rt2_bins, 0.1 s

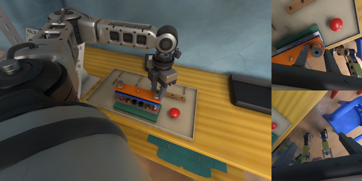R 393 -91 332, 0 0 -100, 0 -100 0, 110. L 370 293 155, 1 0 -100, -13 -99 0, 39. Base. Head 53 45. Camera 89 65 507, 43 57 -70, 80 -60 0

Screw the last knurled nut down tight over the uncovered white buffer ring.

0 128 128 128 128 128 128 0 128 128 128 127 129 169 164 128 128 128 128 128
